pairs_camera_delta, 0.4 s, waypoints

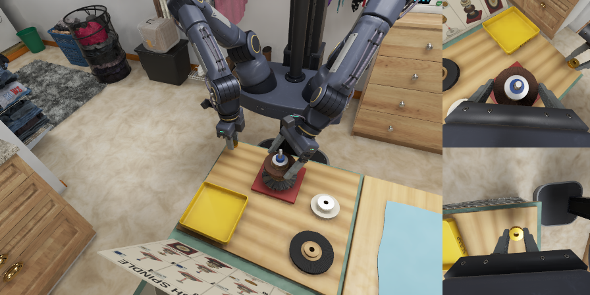R 41 -17 937, 13 66 74, 44 -70 56, 29. L 176 44 808, -44 73 53, -32 -68 66, 95. Base. Camera 752, -12 -67 -74

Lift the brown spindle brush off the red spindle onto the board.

R: position x=+0 y=+0 z=+0 grip=-28 | L: position x=-15 y=-59 z=-77 rotation rx=-0.2 ry=+0.1 rz=+0.1 grip=-11 | base forward=+0 left=+0 turn_left=+0.0
